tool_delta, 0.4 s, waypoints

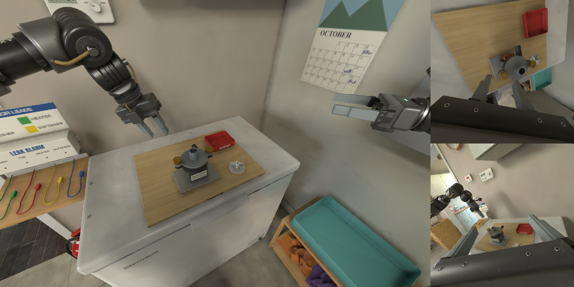R 305 171 374, -83 7 55, 55 11 83, 110. L -188 301 437, 31 94 14, 95 -30 -3, 46. Base. Camera 548, 0 62 78, 100 0 0

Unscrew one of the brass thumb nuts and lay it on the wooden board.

R500500499 L473533557535487479500
